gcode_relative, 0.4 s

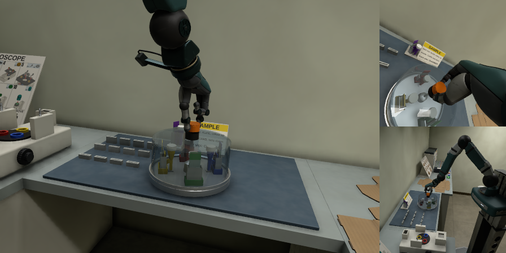R 444 -356 149, 0 0 -100, 71 -70 0, 17, tips 14 25 125, 15 69 126, 6 44 70. Base. Camera -186 -270 313, 96 -12 -26, -10 -99 7

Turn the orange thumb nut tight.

G91 G1 X0.0 Y0.0 Z0.0 A0.0 B0.0 C0.0 S20.9
M100 (thumb) -11.4 -1.7 0.2
M100 (index) 10.9 2.7 0.0
